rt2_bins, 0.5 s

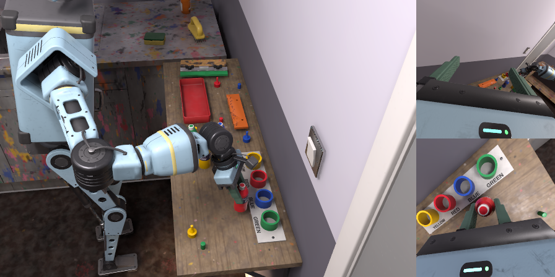R 452 -576 988, 32 -20 -93, -52 -85 0, 38. L 472 210 1313, 68 -73 -11, -72 -68 13, 110. Base. Camera 178 -1293 1898, 18 72 -68, 97 -24 0

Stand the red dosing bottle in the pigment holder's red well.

0 160 195 156 128 128 160 173 128 128 128 128 128 128 0 128 128 128
